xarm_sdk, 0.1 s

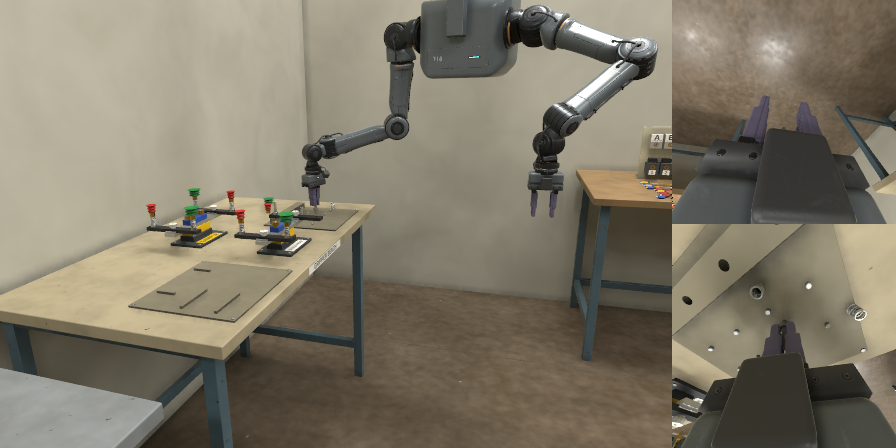R 235 -541 49, 0 1 -100, -99 13 0, 9. L 301 370 137, 0 0 -100, 30 -96 0, 41. Base. Camera 1864 683 544, -79 -54 -28, -56 83 -3
right.set_servo_cartesian([234.9, -540.8, 49.2, 179.8, 0.4, -97.4])
right.set_gripper_position(83)
left.set_servo_cartesian([300.7, 370.5, 137.1, 180.0, -0.2, 17.2])
left.set_gripper_position(372)
base.move(0.0, 0.0, 0.0)

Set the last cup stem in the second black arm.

right.set_servo_cartesian([234.9, -540.8, 49.3, 179.8, 0.4, -97.4])
right.set_gripper_position(0)
left.set_servo_cartesian([300.7, 370.6, 137.0, 180.0, -0.2, 17.2])
base.move(0.0, -0.1, 0.0)
